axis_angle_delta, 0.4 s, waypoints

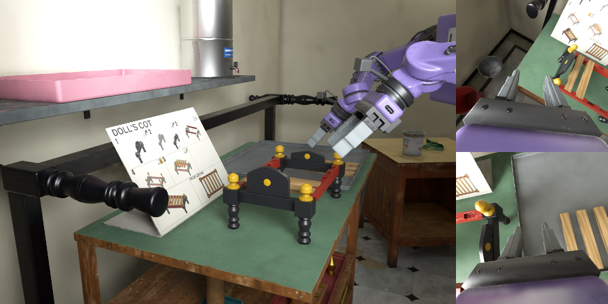R 436 -304 907, 55 -31 -78, -49 -87 1, 40. L 542 259 1027, 70 -10 -71, -14 -99 0, 50. Base. Camera 793 993 1204, -5 -97 -25, -100 5 -1

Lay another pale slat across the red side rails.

right position: -6.9 -9.0 -8.9; rotation: -0.69 -0.41 0.60 0.2
left position: 0.0 0.1 0.0
base: 0.0 0.0 0.0
